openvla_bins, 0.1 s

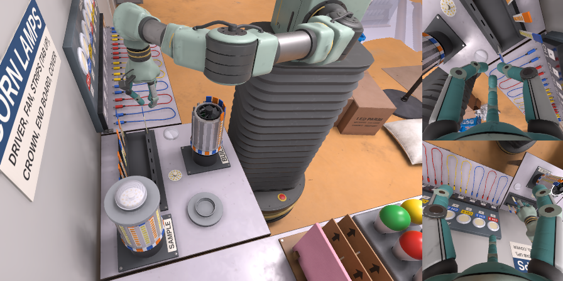R -160 -493 703, -7 66 75, 9 75 -65, 142, tips 0 -82 147, 71 41 147, -71 41 147. L -197 -124 769, -5 67 74, -98 10 -16, 20, tips 0 18 147, 15 -9 147, -16 -9 146. Base. Camera 1449, 7 -66 -75

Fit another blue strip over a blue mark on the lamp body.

128 128 128 128 128 128 255 128 128 128 128 128 128 128 128 128 127 132 132 128 127 128 36 128 128 128 128 128 128 128 128 128 128 128 128
